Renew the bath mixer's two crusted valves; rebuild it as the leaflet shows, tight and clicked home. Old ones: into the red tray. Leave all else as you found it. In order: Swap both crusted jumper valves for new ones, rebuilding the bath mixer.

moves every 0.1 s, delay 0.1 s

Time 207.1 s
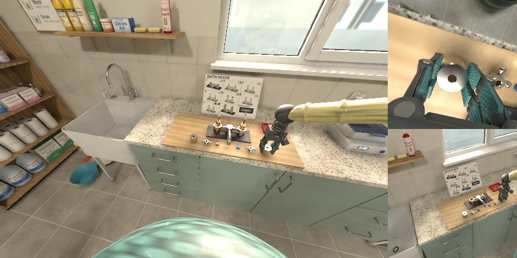C542 R600640365500600500402500522043e658523278

R498490501500499500500
R494478506500498500500e498494498
R490467511500496500500e495490500
R486460517500494500500e489486505
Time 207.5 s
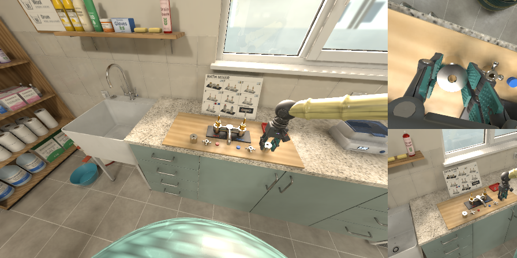C542 R599633367500600500402500520043e657522277

R482456522500493500500e485483509
R479455525500493500500e482483513
R477457527500493500500e480484516
R475461530500493500500e477487521
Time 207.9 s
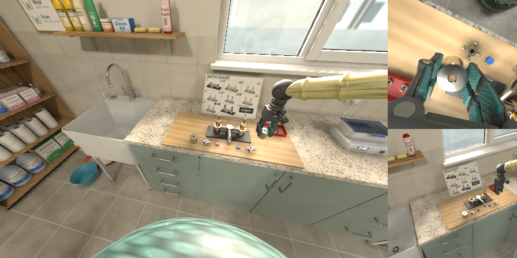C542 R591614376500600500400500509043e651515280

R473466533500493500500e475489525
R471474536500493500500e473492529
R471483535500494500500e473496530
R476493529500494500500
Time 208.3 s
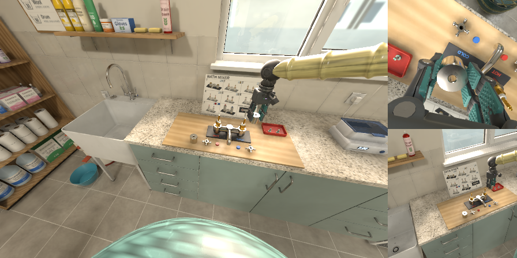C542 R579601391500600499400500499043e641510291

R483499521501495500500
R491501510
hold
hold
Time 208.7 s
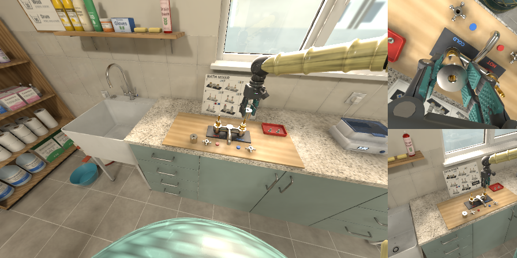C542 R573600398500600500400500493043e633509300

hold
R501506500
R501514499
R500522499
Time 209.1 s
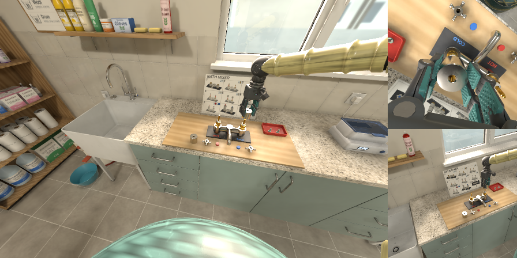C542 R573602398500600500400500493043e633510300

R500525499e503512507
R500523500
R500519500500501500500
R499513499500507500500
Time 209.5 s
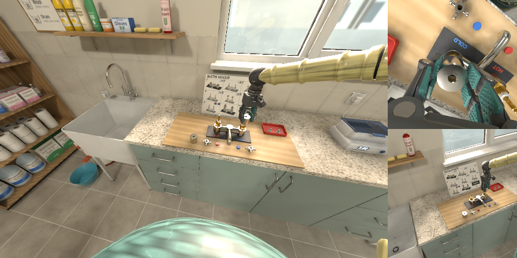C542 R573612398500600500400500493043e634514302

R499508499501515500500
R499505500501519500500
R499507500500518500500e497499502
R500513500500511500500
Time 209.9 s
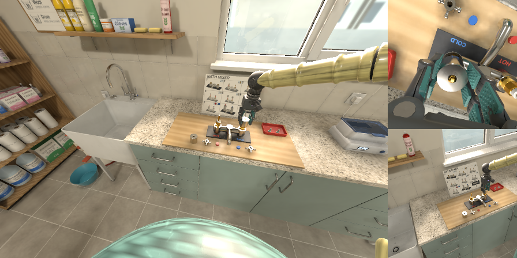C542 R573616398500600500401500515043e632513304

R500518500
R500513499
R499507499
hold
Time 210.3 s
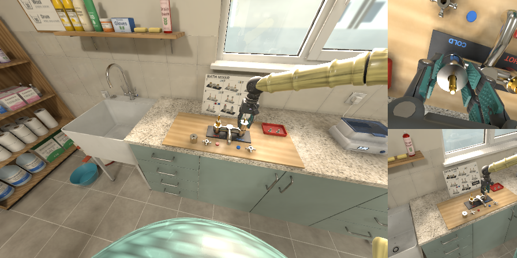C542 R573622398500600500402500522043e631515305

hold
hold
R500500499
R500501499
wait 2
R500505500
R500508500
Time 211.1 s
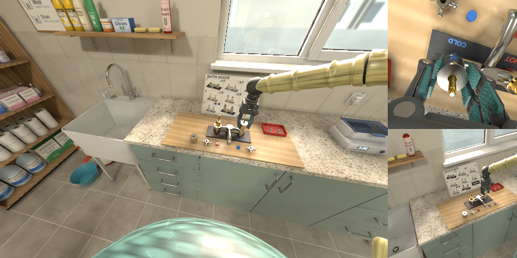C542 R573622398500600501402500521043e631515305

R500511500
R500514500
R500514499499500500500
R500513499
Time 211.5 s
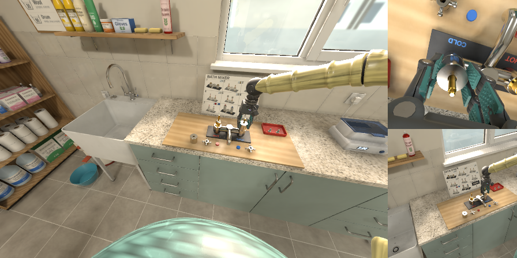C542 R573623399500600501402500521043e631515307

R500509499
R500504499e502503500
R500500499e502502500
R500497499
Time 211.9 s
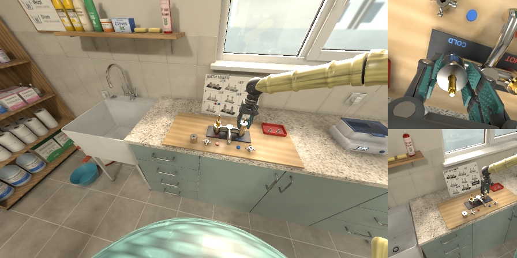C542 R573623399500600501402500521043e631515306

R500496499
hold
hold
R500496499499500500519
hold
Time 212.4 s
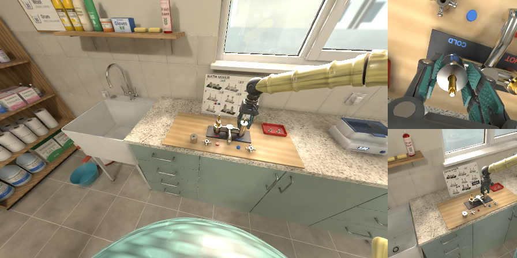C542 R573623398500600501402500521043e632515305

hold
hold
hold
hold
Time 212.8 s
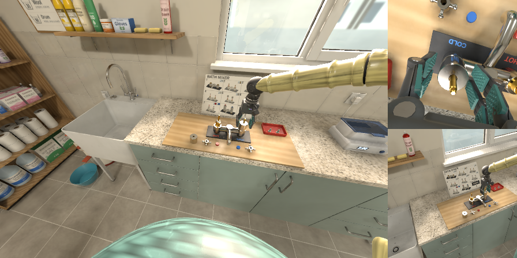C542 R573622398500600500402500521062e632515305

hold
R499500500
hold
R499500500
R499500500
hold
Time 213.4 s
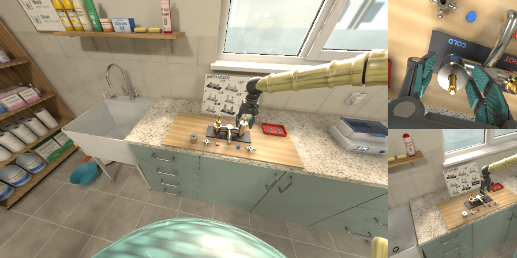C542 R573622398500600500402500521062e631515306

R499500500
hold
R499498500
R500490500
R500479500
R499464500e501487489
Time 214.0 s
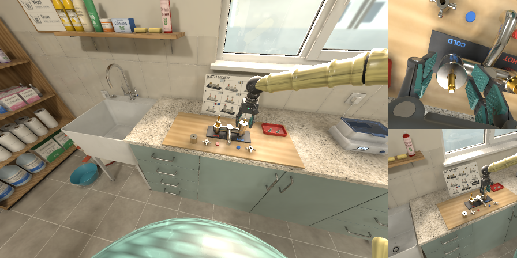C542 R573621398500600500402500521062e631514305

R496455499e499485488
R481460497e491483494
R463474495500500499500e481483503
R451490494e475487511
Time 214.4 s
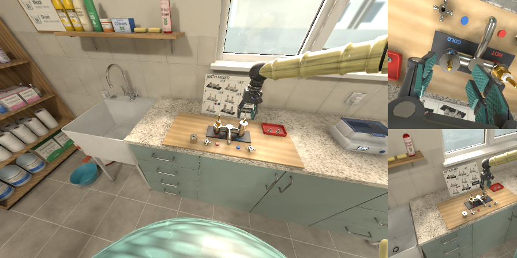C542 R569604398499600500402499522062e630508301

R449504493e474492515
R451513493e474496518
R452518492e473498519
R452521493e472501520
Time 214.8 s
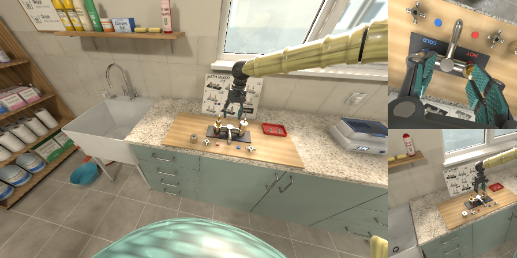C542 R548604395501600500402501522062e618504307

R452523493e471502520
R454524493e470504521
R455525493e469505521
R455525493e468506520
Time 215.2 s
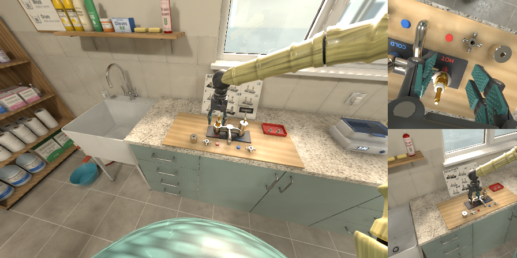C542 R528614392501600500402501522062e605504317

R455526493e467508520
R457525494e467508519
R459523494e468508517
R467518495e474507513
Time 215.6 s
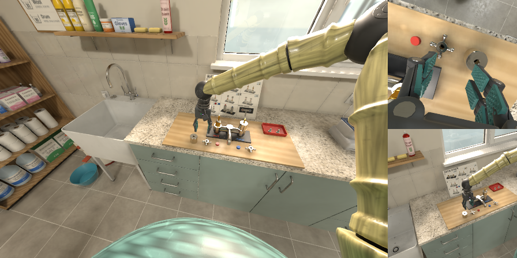C542 R508625389501600500402501522062e590507326

R476513496e482506509
R487506498
R496502499
hold
